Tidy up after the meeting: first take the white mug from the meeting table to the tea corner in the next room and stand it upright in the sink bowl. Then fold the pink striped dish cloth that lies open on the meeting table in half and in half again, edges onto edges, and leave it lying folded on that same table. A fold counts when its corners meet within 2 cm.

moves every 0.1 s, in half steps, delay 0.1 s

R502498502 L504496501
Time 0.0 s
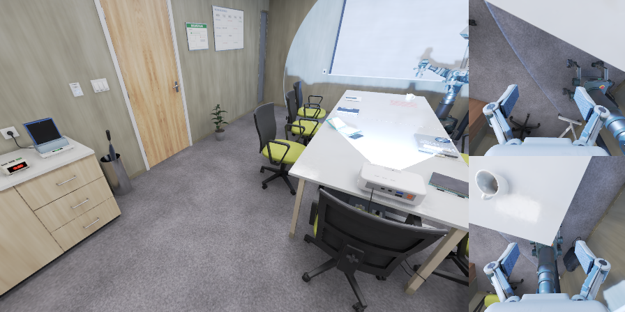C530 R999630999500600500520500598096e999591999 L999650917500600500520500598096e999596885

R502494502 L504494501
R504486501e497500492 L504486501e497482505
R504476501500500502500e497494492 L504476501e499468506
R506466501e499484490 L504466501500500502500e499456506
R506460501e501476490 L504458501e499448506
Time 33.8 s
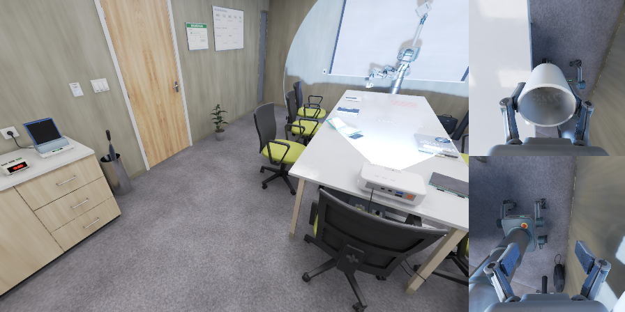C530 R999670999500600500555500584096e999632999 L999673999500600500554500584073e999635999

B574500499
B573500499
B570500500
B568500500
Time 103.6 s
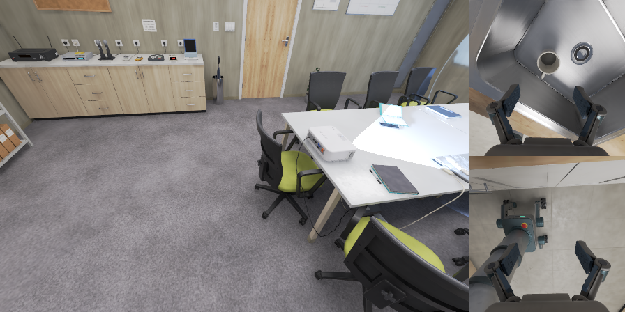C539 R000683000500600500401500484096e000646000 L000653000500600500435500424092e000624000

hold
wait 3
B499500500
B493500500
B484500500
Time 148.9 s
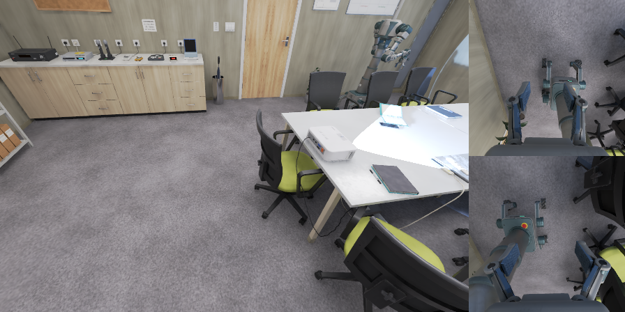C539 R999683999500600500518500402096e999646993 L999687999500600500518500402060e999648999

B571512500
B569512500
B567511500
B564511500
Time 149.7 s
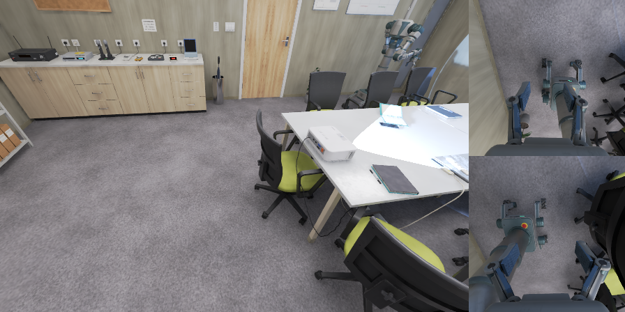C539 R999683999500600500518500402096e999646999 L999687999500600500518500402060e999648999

B543507500
B537506500
B532506500
B527505500
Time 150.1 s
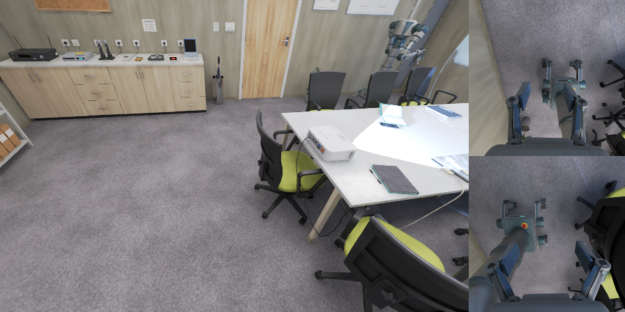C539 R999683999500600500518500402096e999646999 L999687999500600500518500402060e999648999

B521503500
B514502500
B508501500
B504501500
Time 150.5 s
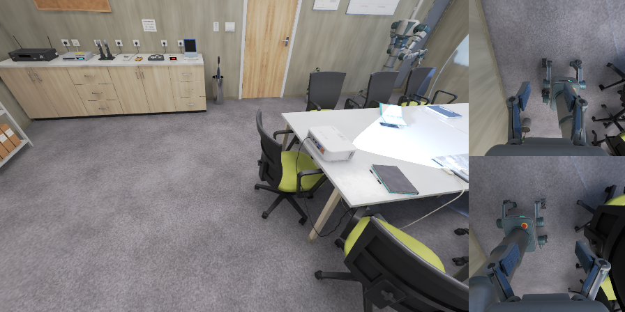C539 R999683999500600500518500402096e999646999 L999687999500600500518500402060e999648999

B506500500
B512501500
B521501500
B529501501
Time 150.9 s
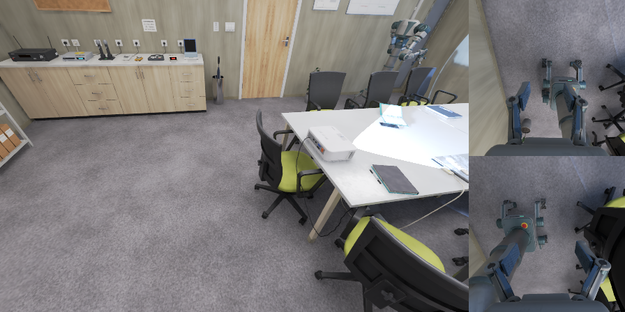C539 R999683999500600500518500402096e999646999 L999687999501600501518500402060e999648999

B537501501
B543501500
B549501500
B555501500
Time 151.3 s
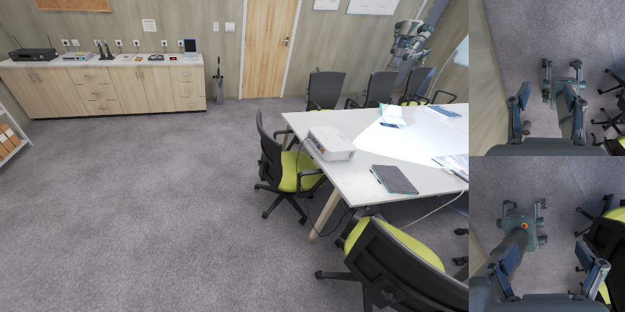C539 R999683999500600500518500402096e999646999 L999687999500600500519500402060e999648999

B560502501
B564502501
B568502501
B570502500
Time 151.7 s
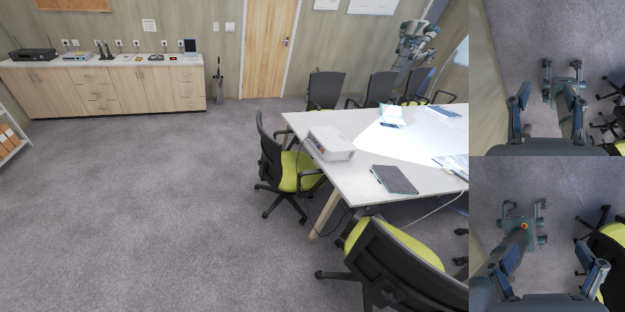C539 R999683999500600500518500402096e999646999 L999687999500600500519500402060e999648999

B571502500
B572502501
B572502501
B571502500
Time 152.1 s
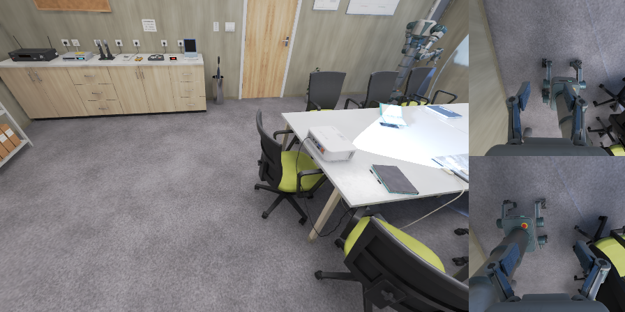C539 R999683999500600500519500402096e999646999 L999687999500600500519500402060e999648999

B569502500
B567502501
B562501501
B558501501
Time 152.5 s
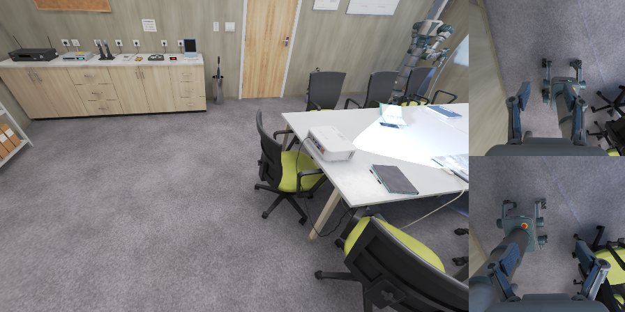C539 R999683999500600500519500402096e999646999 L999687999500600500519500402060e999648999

B553501500
B547502500
B540501500
B533501501
